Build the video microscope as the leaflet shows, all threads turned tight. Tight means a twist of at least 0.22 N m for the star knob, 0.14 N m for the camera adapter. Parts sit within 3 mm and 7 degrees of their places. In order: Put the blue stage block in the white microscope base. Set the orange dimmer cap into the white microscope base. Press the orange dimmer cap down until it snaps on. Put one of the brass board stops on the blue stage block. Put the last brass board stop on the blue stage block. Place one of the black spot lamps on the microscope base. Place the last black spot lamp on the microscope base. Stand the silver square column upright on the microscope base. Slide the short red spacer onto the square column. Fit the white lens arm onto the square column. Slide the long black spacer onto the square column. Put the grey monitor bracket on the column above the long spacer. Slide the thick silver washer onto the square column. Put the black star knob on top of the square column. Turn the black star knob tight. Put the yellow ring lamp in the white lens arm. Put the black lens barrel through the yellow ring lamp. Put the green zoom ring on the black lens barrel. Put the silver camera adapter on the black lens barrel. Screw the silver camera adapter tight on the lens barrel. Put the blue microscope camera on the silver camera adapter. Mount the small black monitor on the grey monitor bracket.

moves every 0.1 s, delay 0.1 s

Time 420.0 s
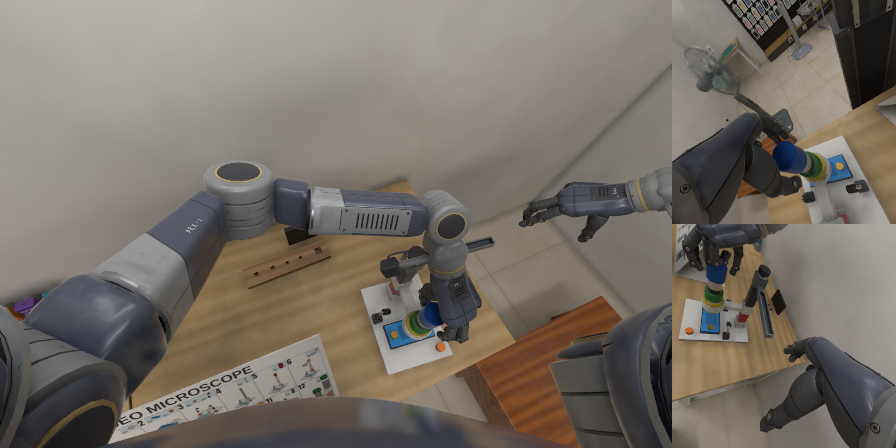C561 R616639326499600500407499537096t515488623i523606624m506599626r490540566l479539560e626576246 L550652284498600504456495590059t515491624i524416626m506416625r490459566l479461559e466590311 E500560

hold
R497500500500501499500t500503501i500499501m500500499 L499497499
R487504507500505499500t500513501i500490501m500491499 L499487498
R476508515499510498500t500515501i500488501m500488500 L497475498500499500500e498488506
R465512522499514497500t500512500i500487500m500487500 L485472501500495500500e483487510
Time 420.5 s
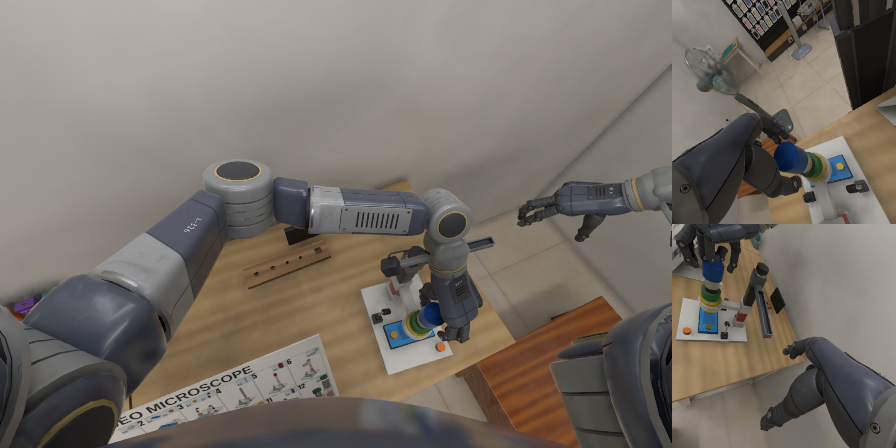C561 R614640327500600500408500540095t515493624i523601625m506603625r490540566l479539560e626577246 L550649284498600504456495590059t515491624i524416626m506416625r490459566l479461559e466589311 E500560

R458514525499516497500t500510500i500489500m500488500 L472475505500490500500e466492510
R453515524499516498500t500513500i500489500m500488500 L459481509499485500500e450497507
R451514521499514498500t500514500i500488500m500488500 L452484511499482500500e440498503
R451513518499513498500t500511500i500488500m500488500 L449486511499481500500e437499497
R451513516499512498500t500510500i500488500m500488500e496498528 L450486511500481500500e437498491
